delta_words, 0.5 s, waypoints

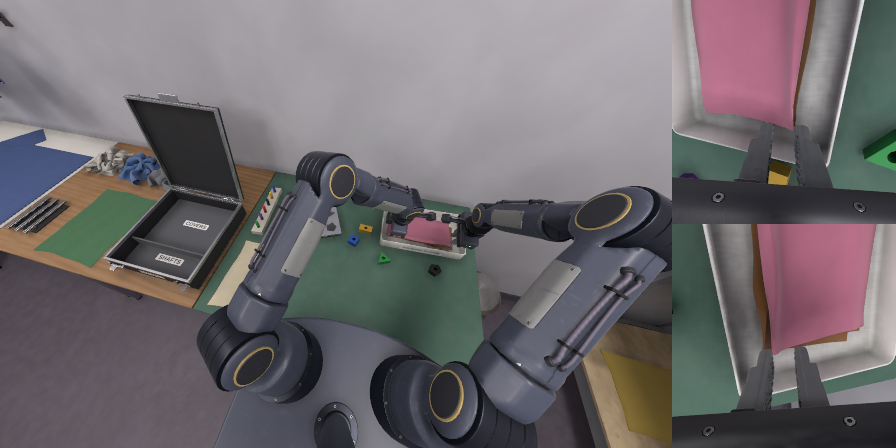R 431 700 434, 6 96 27, 20 -28 94, 18. L 220 700 479, 6 96 27, -20 28 -94, 18. Base. Head 14 54. Camera 1576, 0 81 58, 100 0 0

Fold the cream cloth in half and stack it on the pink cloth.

R left 1 up 41 near 3 tipnear 4 tipleft 1 L left 1 up 41 near 4 tipnear 5 tipleft 1 B500500500 E500499
